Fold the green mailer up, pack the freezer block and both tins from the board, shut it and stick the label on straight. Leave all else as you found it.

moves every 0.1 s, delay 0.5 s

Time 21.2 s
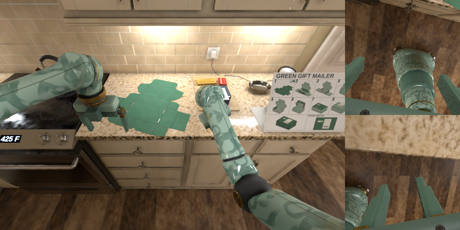C546 R549624351543588520580453537040e551601277 L443598329500600501600500499110e385553287 E500546

R481462521511466463500e536495500
R471466516510465462500e536492499
R463472509510464461500e536490498
R456476502510464459500e536487499
R453480496510466457500e535484501
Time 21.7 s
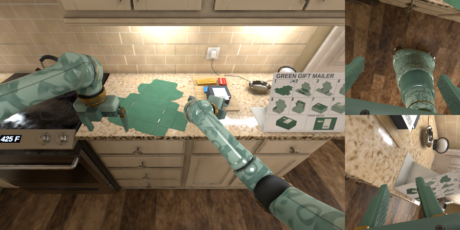C546 R552606364563541566506413549040e567600277 L443598329500600501600500499110e385553287 E500546

R453482490511468456500e532482502
R454481485515469453500e531479503
R457480481520472450500e528476504
R461482477524474448500e525475505
R466487475528476447500e524473505
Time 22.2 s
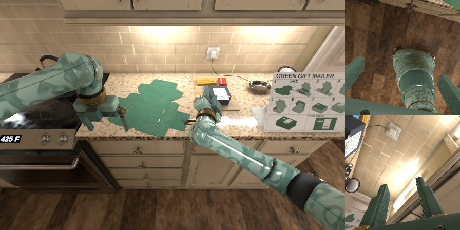C546 R532590370516493598422438508040e586594276 L443598329500600501600500499110e385553287 E500546

R473494474531478447500e522473505
R480501473533479448500e520472504
R488509473533479449500e518472503
R495515474532478451500e516472503
R501520474530477454500e514473503
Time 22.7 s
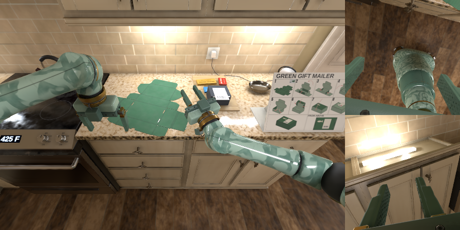C546 R507581358443480579422544455040e600582278 L443598329500600501600500500110e385553287 E500546

R507521476528476457500e511475503
R512520477526475459500e508475504
R515517477522474463500e506474505
R519514477519473465500e503475506
R523511478517472467500e502474506
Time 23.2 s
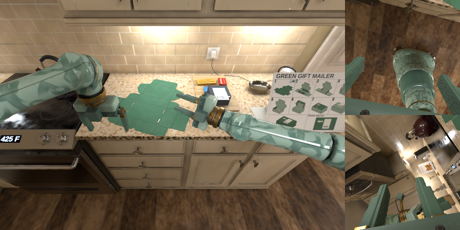C546 R501587345413511548503599484040e610567280 L443598329500600501600500500110e385553287 E500546

R525507479515472470500e501474506
R527504481513473473500e500475505
R529502482511473474500e500476504
R531499484509474476500e498478504
R531496487508475478500e500479502
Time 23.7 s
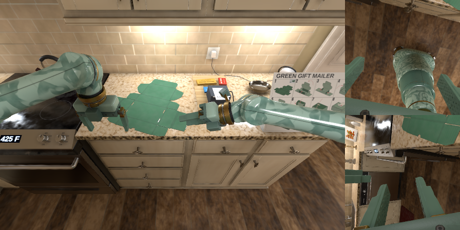C546 R510598332422559520562567541040e613553282 L443598329500600501600500499110e385553287 E500546

R531494490507476479500e499480502
R530493492505478481500e498482502
R528492494504480483500e497483502
R525491495503482484500
R523490496503484486500
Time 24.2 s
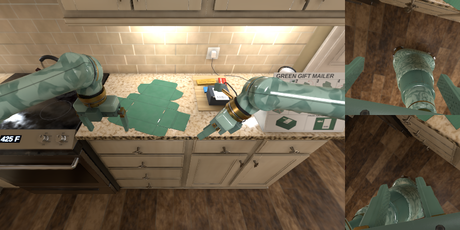C546 R528600321456590503549521585040e614541283 L443598329500600501600500500110e385553287 E500546

R520491498502486488500
R517491498501489490500
R513492499501491492500
R510494499501493494500
R506495500500495496500
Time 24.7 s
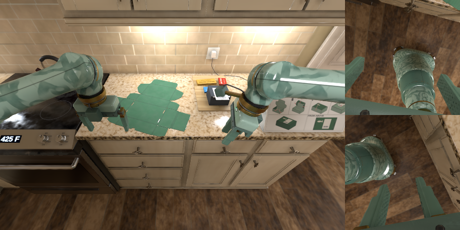C546 R542597318484599500520504598040e614533282 L443598329500600501600500499110e385554287 E500546

R503497500
hold
hold
hold
hold
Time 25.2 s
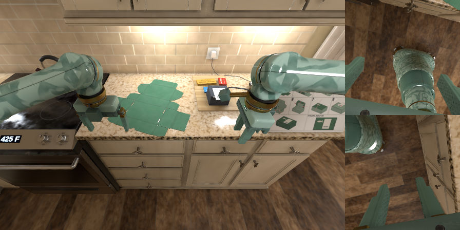C546 R551594317499600500503500600040e614530282 L443598329500600501600500499110e385554287 E500546

hold
R499499499
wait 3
R500503500e500502500 L500502500e499498501
R500509500e501510501 L500509500e497497502
R500516500e501520501 L500516500e497501502
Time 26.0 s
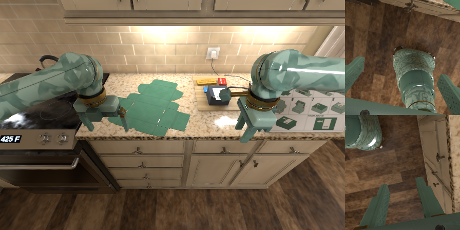C546 R551593317500600500501500600040e614529282 L443598329500600501600500499110e385554287 E500546

R500522500e502525502 L500522500e497506502
R500525500e501526502 L500525499e497511502
R500524499e501526502 L499524499e498514502
R500518499e501521502 L499518500e498513502
R500518499e501521502 L500517500e499513503
R500520500e501522503 L500519499e499514503
